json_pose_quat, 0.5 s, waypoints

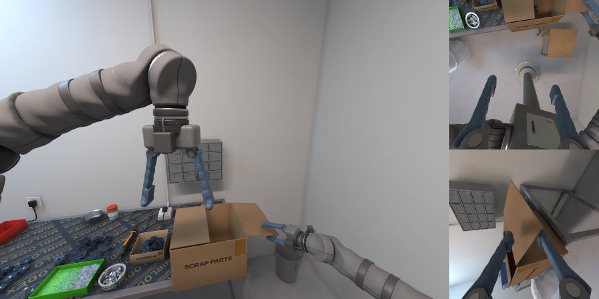R 747 -18 206, 58 72 -37, -6 -42 -91, 50. L 367 196 553, 0 0 -100, 17 -99 0, 124. Camera 110 24 730, 94 25 -21, 26 -97 0
{"right": {"position": [0.747, -0.018, 0.206], "rotation": [0.505, -0.806, 0.191, -0.242], "gripper": 0.050}, "left": {"position": [0.367, 0.196, 0.553], "rotation": [0.000, 0.996, 0.084, 0.000], "gripper": 0.124}}

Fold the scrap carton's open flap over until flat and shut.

{"right": {"position": [0.732, 0.005, 0.288], "rotation": [0.395, -0.859, 0.058, -0.322]}, "left": {"rotation": [0.001, 0.996, 0.085, 0.000]}}
